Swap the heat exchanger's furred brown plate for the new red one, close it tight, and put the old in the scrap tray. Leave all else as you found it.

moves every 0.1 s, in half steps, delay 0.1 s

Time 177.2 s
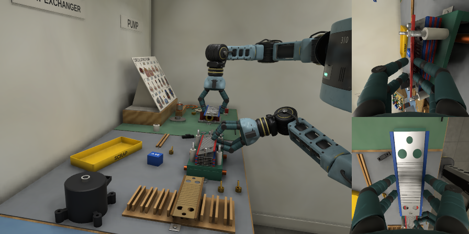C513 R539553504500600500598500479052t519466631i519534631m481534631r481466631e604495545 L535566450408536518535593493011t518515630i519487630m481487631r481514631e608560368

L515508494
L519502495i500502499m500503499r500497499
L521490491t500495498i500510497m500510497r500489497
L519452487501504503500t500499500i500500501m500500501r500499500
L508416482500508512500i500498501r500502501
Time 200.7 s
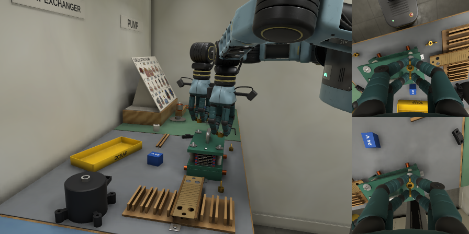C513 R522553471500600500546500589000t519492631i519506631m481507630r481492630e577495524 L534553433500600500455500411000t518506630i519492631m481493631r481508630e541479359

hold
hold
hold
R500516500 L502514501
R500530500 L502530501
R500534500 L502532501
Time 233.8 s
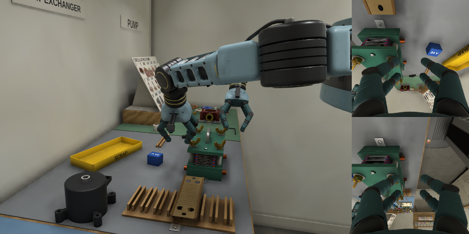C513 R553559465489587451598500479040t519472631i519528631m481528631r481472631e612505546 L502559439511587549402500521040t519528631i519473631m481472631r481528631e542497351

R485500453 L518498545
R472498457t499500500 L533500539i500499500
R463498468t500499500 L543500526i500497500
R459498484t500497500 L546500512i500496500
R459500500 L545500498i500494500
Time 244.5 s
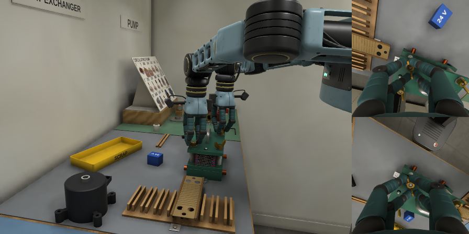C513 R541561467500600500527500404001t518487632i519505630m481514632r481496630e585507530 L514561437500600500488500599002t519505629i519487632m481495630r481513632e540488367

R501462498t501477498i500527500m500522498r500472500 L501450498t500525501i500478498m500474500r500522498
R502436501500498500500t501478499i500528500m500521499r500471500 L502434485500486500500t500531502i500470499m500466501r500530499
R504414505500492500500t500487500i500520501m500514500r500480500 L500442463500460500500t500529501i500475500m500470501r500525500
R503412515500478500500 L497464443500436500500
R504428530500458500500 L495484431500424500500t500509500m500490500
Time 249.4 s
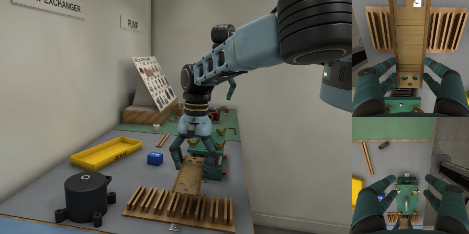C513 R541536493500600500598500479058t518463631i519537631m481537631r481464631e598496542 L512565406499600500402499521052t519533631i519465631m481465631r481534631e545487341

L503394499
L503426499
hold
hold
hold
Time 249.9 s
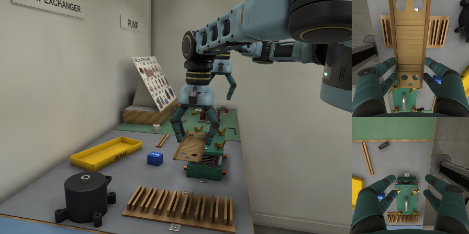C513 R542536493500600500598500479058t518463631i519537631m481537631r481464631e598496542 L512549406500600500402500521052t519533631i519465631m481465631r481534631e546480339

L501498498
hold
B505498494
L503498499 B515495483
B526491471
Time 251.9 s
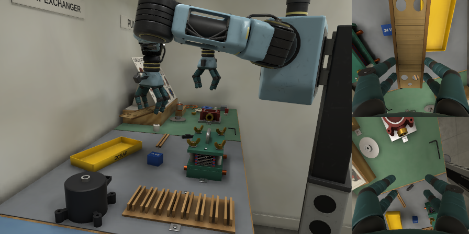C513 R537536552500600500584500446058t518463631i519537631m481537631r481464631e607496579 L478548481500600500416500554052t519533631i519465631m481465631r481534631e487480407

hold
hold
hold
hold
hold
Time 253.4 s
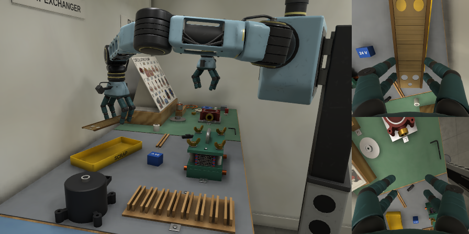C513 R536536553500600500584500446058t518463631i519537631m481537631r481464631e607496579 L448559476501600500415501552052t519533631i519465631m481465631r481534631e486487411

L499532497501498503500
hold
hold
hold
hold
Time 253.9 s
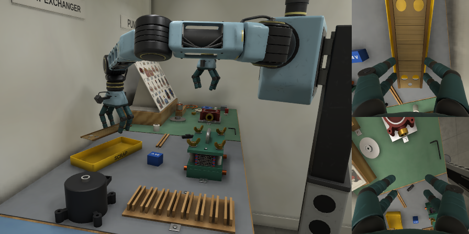C513 R536536553500600500584500446058t518463631i519537631m481537631r481464631e607496579 L447565476500600500414500552052t519533631i519465631m481465631r481534631e486490412

hold
L503522499
L504544497
L506560497
L505564498
L504560497
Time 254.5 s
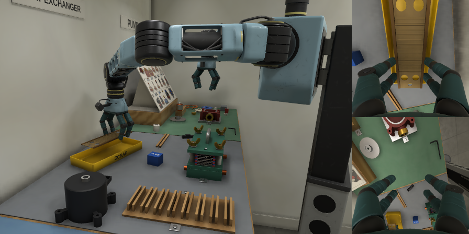C513 R536536553500600500584500446058t518463631i519537631m481537631r481464631e607496579 L448573476500600500414500552052t519533631i519465631m481465631r481534631e486493413

L504554497
L504542497
L503532499
L501522498
L501516498
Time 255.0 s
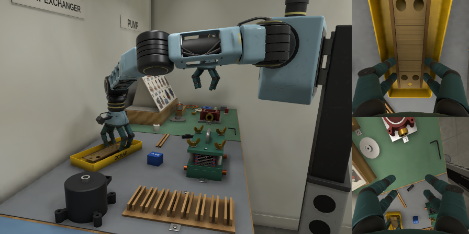C513 R536536553500600500584500446058t518463631i519537631m481537631r481464631e607496579 L448584476500600500414500552052t519533631i519465631m481465631r481534631e486499416

L503510499
hold
hold
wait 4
L502496497
hold
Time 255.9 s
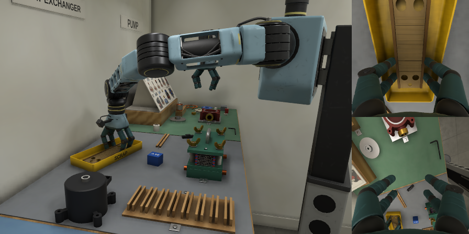C513 R536536553500600500584500446058t518463631i519537631m481537631r481464631e607496579 L448586476500600500414500552052t519533631i519465631m481465631r481534631e487500417

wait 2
L503496499t500490498i500516497m500516497r500485497
Lt500497499i500505499m500505499r500495499
Lt500501500i500499500m500499500r500501500
L501494498t500503500i500497500m500497500r500503500
L501482498t500503500i500497500m500497500r500503500
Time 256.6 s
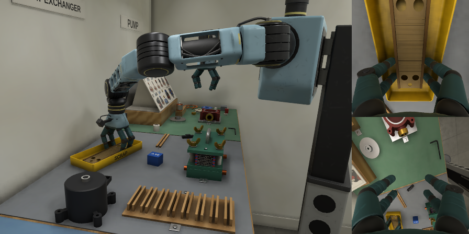C513 R536536553500600500584500446058t518463631i519537631m481537631r481464631e607496579 L448585476500600500414500552056t519535631i519463631m481463631r481535631e486500416

L503464499
L503438499t500502500i500499500m500499500e496462495
L504414497e495454488
L504390497i500501500
L507378492
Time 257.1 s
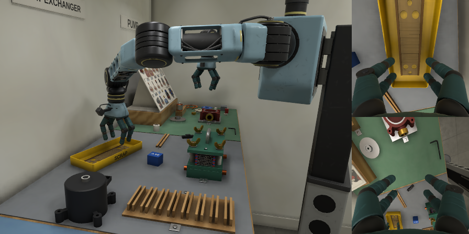C513 R536536553500600500584500446058t518463631i519537631m481537631r481464631e607496579 L448573476500600500414500552061t519538631i519461631m481462631r481538631e486494414

L522376478
L537384459
L558404438
L572424421
L582438411
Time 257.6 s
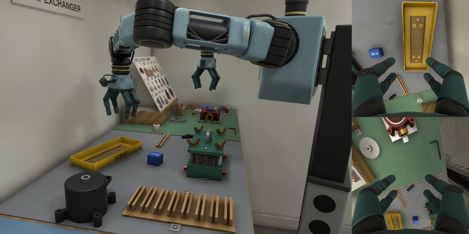C513 R536536553500600500584500446058t518463631i519537631m481537631r481464631e607496579 L455549469499600501414499552060t519538631i519462631m481462631r481538631e487483402

L586446408
L587448407
L583454414
L559468439
L531484469
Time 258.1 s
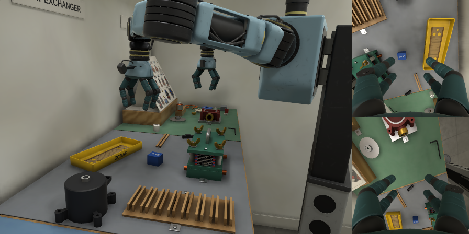C513 R536536553500600500584500446058t518463631i519537631m481537631r481464631e607496579 L473537449498600501414498552060t519538631i519462631m481462631r481538631e495481377

hold
hold
hold
hold
hold
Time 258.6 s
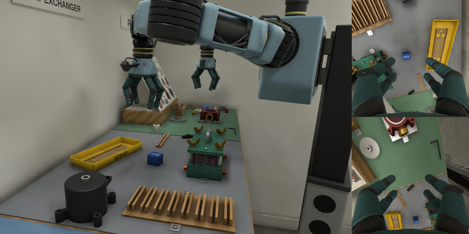C513 R536536553500600500584500446058t518463631i519537631m481537631r481464631e606496579 L475536447500600500414500552060t519538631i519462631m481462631r481538631e498482374

hold
hold
hold
hold
hold
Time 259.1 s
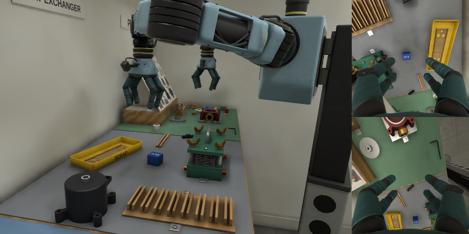C513 R536536553500600500584500446058t518463631i519537631m481537631r481464631e606496579 L475536447500600500414500552060t519538631i519462631m481462631r481538631e497482374

hold
hold
hold
hold
hold
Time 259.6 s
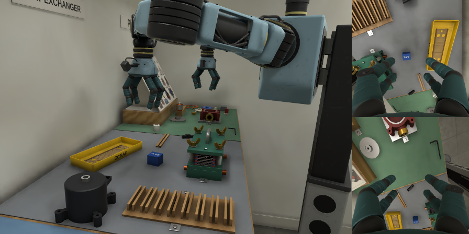C513 R536536553500600500584500446058t518463631i519537631m481537631r481464631e606496579 L475536447500600500414500552060t519538631i519462631m481462631r481538631e498482374

done
